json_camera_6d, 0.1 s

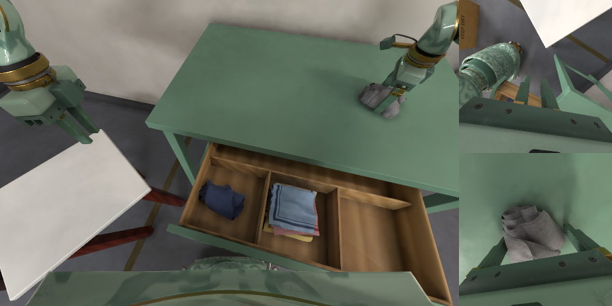R 482 -179 550, 4 45 89, 52 -77 37, 110. L -306 -43 377, 7 61 79, 0 -79 61, 21. Base. Head 0 60. Camera 1186, 0 -50 -87
{"right": {"position": [0.482, -0.179, 0.550], "rotation": [-0.855, -0.444, 0.267, 0.516, -0.772, 0.370], "gripper": 0.110}, "left": {"position": [-0.306, -0.043, 0.377], "rotation": [-0.998, 0.040, 0.056, 0.003, -0.789, 0.615], "gripper": 0.021}, "base": [0.000, 0.000, 0.000], "head": [0.001, 1.047]}

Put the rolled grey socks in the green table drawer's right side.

{"right": {"position": [0.482, -0.178, 0.552], "rotation": [-0.855, -0.447, 0.263, 0.518, -0.758, 0.398], "gripper": 0.110}, "left": {"position": [-0.306, -0.042, 0.378], "rotation": [-0.997, 0.039, 0.059, 0.005, -0.788, 0.615], "gripper": 0.021}, "base": [0.000, 0.000, 0.000], "head": [0.001, 1.046]}
